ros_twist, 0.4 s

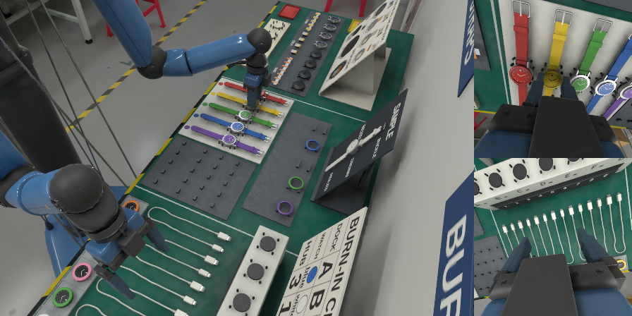R 528 -226 190, 38 -1 -92, -2 -100 0, 94. L 421 462 39, 0 0 -100, 7 -100 0, 35. Camera 796 -383 858, -29 56 -78, 88 48 2

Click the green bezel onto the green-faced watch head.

right_twist: {linear: {x: -0.001, y: 0.000, z: 0.000}, angular: {x: 0.00, y: 0.00, z: 0.00}}
right_gripper: {position: 0.094}
left_twist: {linear: {x: 0.154, y: -0.140, z: 0.014}, angular: {x: 0.01, y: -0.15, z: 0.00}}
left_gripper: {position: 0.053}
